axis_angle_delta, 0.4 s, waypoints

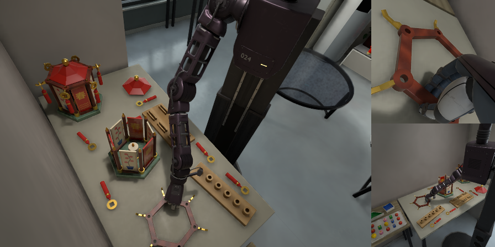R 482 -14 12, 0 0 -100, 93 37 0, 14, tips 12 23 105, 19 50 105, 5 50 105, -8 34 50, -18 33 45. Base. Camera 764 79 910, -57 -24 -78, -53 84 12

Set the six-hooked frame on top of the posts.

position: 0.1 -0.1 1.5; rotation: 0.47 0.58 0.66 0.7; gripper: 0.0; thumb: 0.2 2.3 -0.8; index: -0.1 -1.0 -0.4; middle: 0.0 -1.0 -0.4; ring: 0.0 0.1 -0.2; little: 0.0 0.1 -0.2
base: 0.0 0.0 0.0
